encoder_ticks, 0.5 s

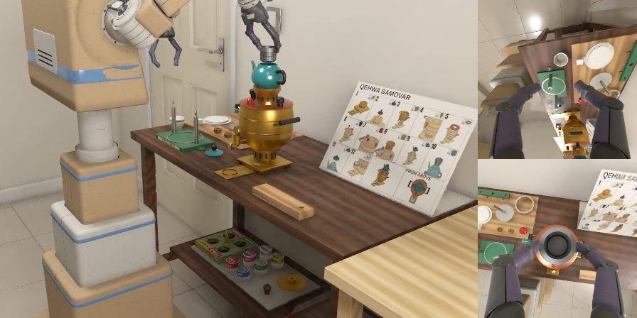R joints 138 34 -113 114 -69 8 -106, 464 -229 1159, 50 5 -87, 10 -100 0, 53, tips 0 -35 146, 0 35 146. L joints 119 46 -121 86 -72 32 -57, 428 339 1030, -2 -25 -97, 99 -12 1, 56, tips 0 37 146, 0 -36 147. Torso joints 538. Base. Camera -539 -1492 1392, 55 76 -34, 82 -58 1
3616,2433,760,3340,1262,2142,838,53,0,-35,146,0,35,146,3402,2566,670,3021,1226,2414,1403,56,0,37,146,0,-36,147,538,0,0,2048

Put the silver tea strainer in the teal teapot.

3602,2439,756,3354,1268,2121,846,38,0,-13,140,0,4,137,3402,2566,670,3021,1226,2414,1403,56,0,37,146,0,-35,147,538,0,0,2048
